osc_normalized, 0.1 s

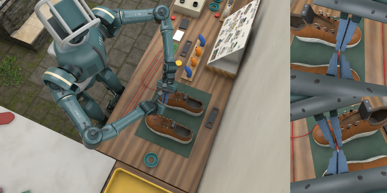R 506 -11 106, 21 54 -81, 97 -6 22, 2. L 508 26 104, 14 -60 -79, -97 6 -22, 8. Base. Camera 676 -530 1392, -20 38 -90, 90 43 -2

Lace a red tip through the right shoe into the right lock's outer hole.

[0.000, 0.000, 0.000, 0.000, 0.000, 0.000, 1.00, 0.000, 0.000, 0.000, 0.000, 0.000, 0.000, 0.99, 0.000, 0.000, 0.000]
